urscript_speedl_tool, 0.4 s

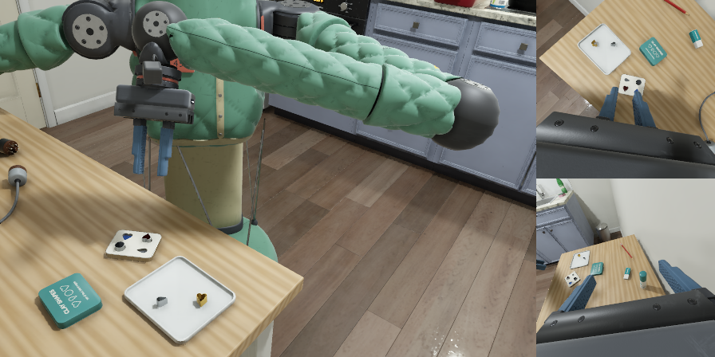R -531 267 459, 64 43 -63, -69 -4 -73, 110. L -163 363 579, -5 87 -50, -99 0 10, 27. Camera 499, 3 54 84, 100 -5 0

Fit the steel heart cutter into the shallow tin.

halt
